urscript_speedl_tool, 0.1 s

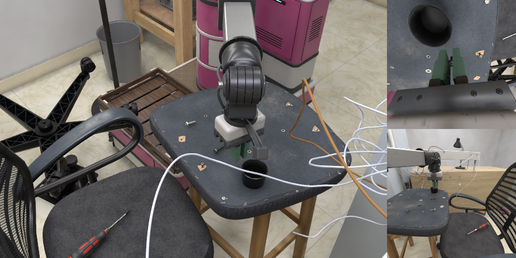R 90 669 634, -1 100 0, -88 -1 -48, 9. Camera 1399, -1 69 73, 100 1 0

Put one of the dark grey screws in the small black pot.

speedl(in_tool([0.140, -0.047, -0.006, 0.00, 0.00, 0.00]), a=5)
rq_move(255)
